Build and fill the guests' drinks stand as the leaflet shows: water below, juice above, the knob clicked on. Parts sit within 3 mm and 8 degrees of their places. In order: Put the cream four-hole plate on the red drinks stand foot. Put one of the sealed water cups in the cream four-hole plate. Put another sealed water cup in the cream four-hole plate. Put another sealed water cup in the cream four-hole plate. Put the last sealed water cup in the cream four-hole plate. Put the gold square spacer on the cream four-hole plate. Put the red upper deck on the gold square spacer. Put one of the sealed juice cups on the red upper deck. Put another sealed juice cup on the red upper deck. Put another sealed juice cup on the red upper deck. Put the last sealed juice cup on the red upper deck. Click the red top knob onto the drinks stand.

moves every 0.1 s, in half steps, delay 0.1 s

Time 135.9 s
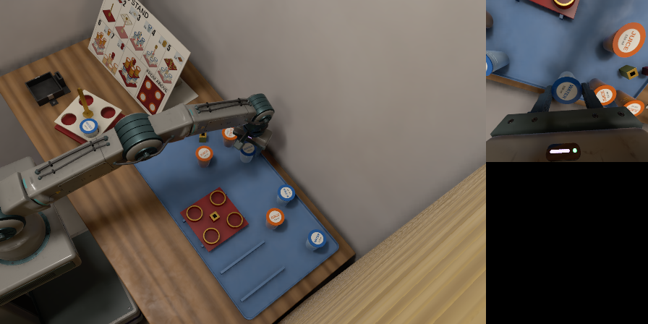C562 R542807424500600500412500548056e465731386

R432426520
R411452527
R398476529
R393490531
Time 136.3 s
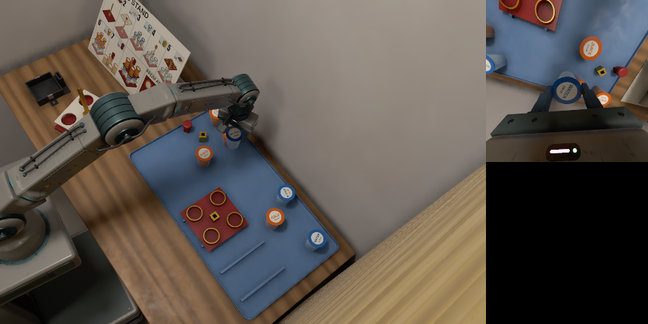C562 R527794429500600500412500548056e455712386

R392492532
R393494533499502502500
R394494532
R393496531
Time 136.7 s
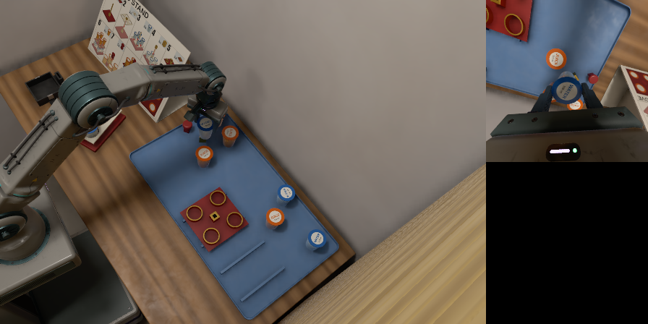C562 R504793436500600500413500549056e442697388

R393494531
R393494531
R394496532
R394496532
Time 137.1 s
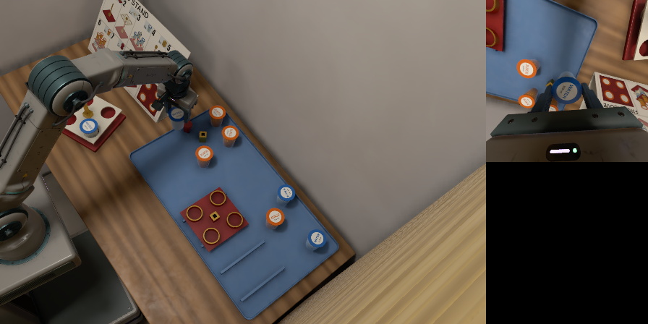C562 R482792443500600500413500549056e430688389

R394494532500502500500
R393494531
R393496531
R394496532
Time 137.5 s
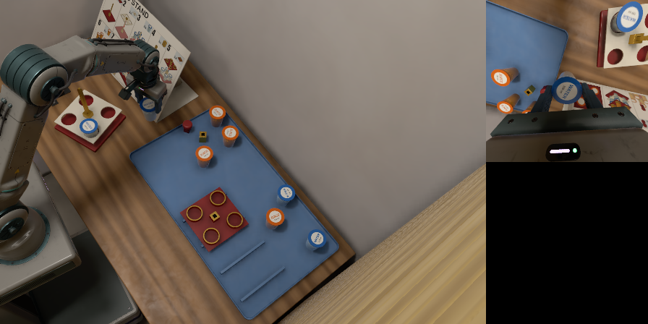C562 R460791450500600500413500550056e419683390

R394494532
R393496531
R395502530
R413524526
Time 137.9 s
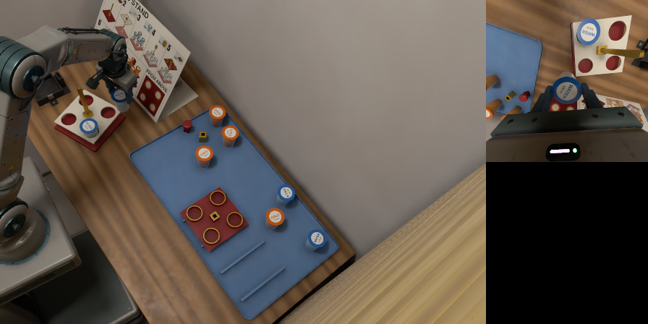C562 R437790457500600500413500550056e409680392

R434544521
R462550511
R484540505
R496524500502502501500
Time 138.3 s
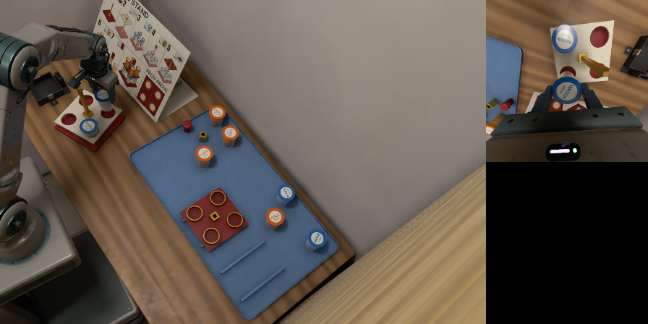C562 R426799461500600500413500550056e404682397

R500508500
hold
hold
hold
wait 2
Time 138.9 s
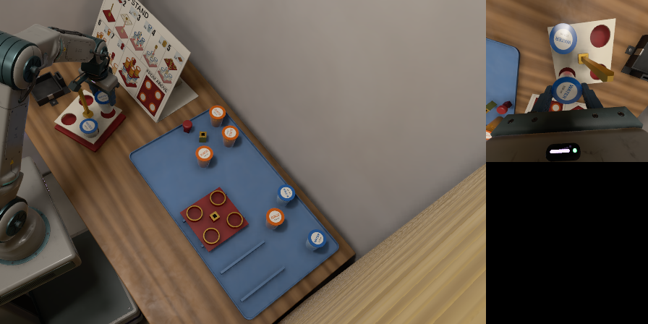C562 R425801461500600501414500551056e405683398

R501520498
R503540499
R502554501
R500554500
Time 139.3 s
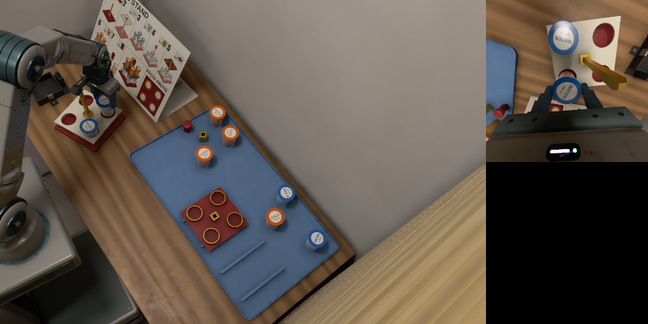C562 R426807461500600500414500551056e406685400

R498544499
R500530500
R500514500
hold
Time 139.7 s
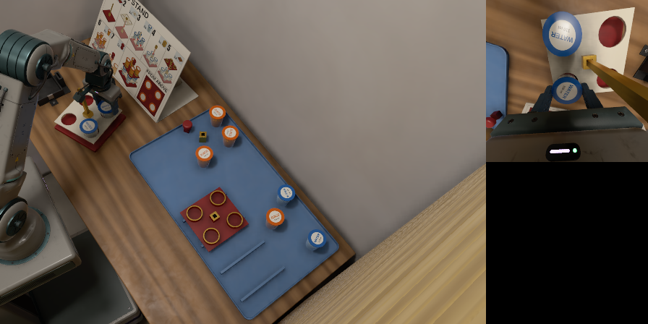C562 R426815461500600500414500551056e408689405

hold
hold
R500500500
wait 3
R501500498500500500519
hold
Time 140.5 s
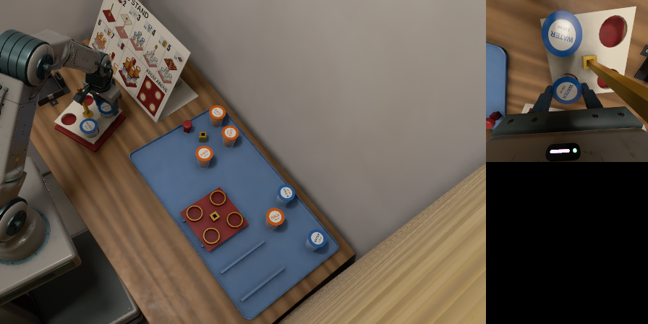C562 R426815461500600500414500551056e408690406

hold
hold
R500488500
R500466500
R513446493500502500500
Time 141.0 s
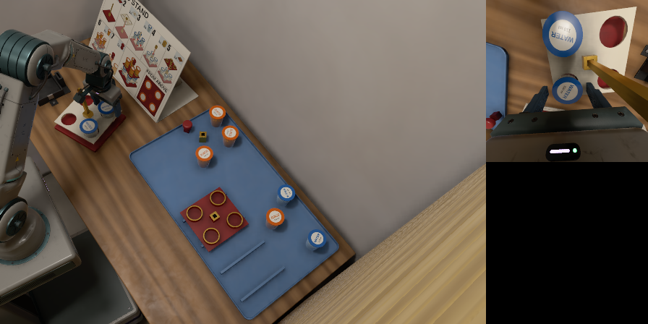C562 R426815461500600500414500551075e408689405

R534434484501504498500
R563446472504508497500
R586472462505512496500e518482467
R600496454505516496500e528494477
